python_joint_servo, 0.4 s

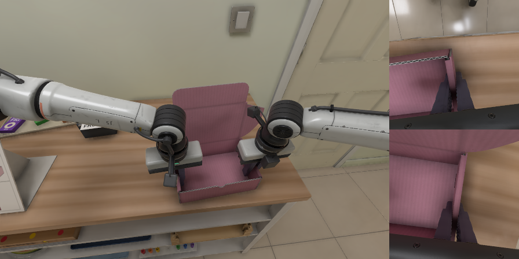R joints 85 37 -99 107 75 -74 -125, 465 -133 17, 16 4 -99, 28 -96 0, 9. L joints 93 27 -108 110 -99 74 -78, 407 84 15, 8 2 -100, -29 96 -1, 9. Torso joints 388. Base. Head 6 45. Camera 150 8 500, 71 7 -70, 10 -99 0
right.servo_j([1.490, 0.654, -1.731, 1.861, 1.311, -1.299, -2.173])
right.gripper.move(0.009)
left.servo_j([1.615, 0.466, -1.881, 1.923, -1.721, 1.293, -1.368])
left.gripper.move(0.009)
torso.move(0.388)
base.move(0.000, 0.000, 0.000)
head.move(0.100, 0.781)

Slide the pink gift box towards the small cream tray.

right.servo_j([1.490, 0.640, -1.732, 1.864, 1.301, -1.313, -2.129])
right.gripper.move(0.000)
left.servo_j([1.615, 0.483, -1.885, 1.920, -1.712, 1.297, -1.406])
left.gripper.move(0.000)
